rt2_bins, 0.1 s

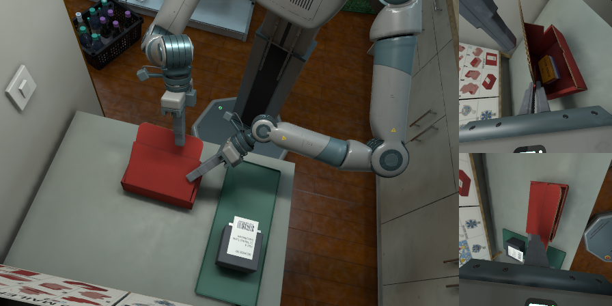R 592 -45 1073, 34 30 -89, -87 -26 -42, 0. L 628 26 980, 69 -44 -58, -69 -15 -70, 6. Base. Camera 960 189 1909, -44 -10 -89, -51 85 15

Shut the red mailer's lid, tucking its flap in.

0 123 127 123 128 128 128 255 128 128 128 128 128 128 255 128 128 128
